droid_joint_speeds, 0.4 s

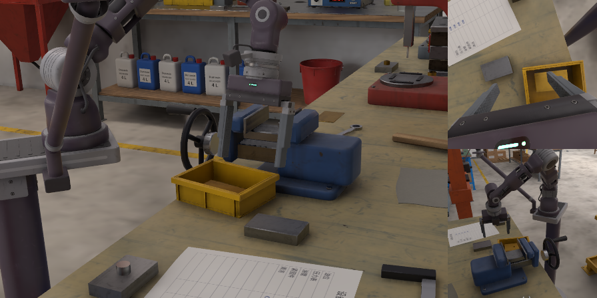R joints -18 48 -52 105 27 52 -84, 408 -177 117, -21 -17 -96, -64 77 0, 110. Camera 20 -1264 527, 28 90 -32, 95 -31 -4

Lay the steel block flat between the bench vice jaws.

[0.48, 0.27, 0.18, -0.47, -0.10, 0.01, -0.22, 0.00]
